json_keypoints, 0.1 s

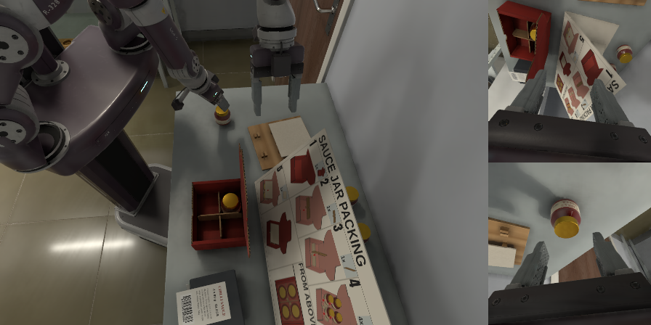R 301 191 111, 14 39 -91, -94 34 0, 66. L 514 51 315, 19 -37 -91, 88 47 0, 66. Base. Camera 572 -323 734, -16 46 -87, 94 33 1
{"right": {"points": [284.4, 144.2, 220.4, 341.5, 176.8, 111.2, 260.8, 206.0, 111.4]}, "left": {"points": [491.3, 95.3, 424.1, 552.0, 71.2, 314.7, 476.0, 31.1, 315.1]}, "base": [0.0, 0.0, 0.000]}

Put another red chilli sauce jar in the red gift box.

{"right": {"points": [287.6, 148.5, 213.6, 344.7, 181.0, 104.5, 264.0, 210.2, 104.7]}, "left": {"points": [491.1, 95.5, 424.2, 551.8, 71.4, 314.7, 475.8, 31.4, 315.1]}}
